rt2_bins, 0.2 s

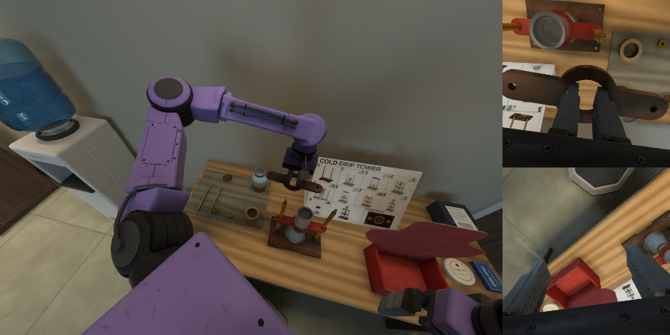R 281 -159 414, 0 0 -100, 0 100 0, 94. L 471 190 330, -1 1 -100, -39 92 1, 20. Base. Head 43 48. Camera 108 54 793, 49 46 -74, 68 -73 0

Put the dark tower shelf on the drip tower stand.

0 128 128 128 128 128 128 0 121 96 131 127 128 139 192 128 128 128 128 128
